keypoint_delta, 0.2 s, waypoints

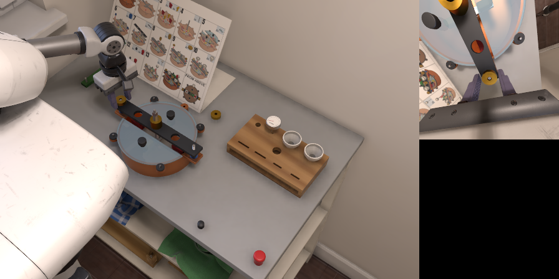R -246 1017 917, 0 100 0, -70 0 -71, 38. Base. Camera 1949, 0 80 61, 100 -1 0

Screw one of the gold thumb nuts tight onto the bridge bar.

R500500500473500473526500527
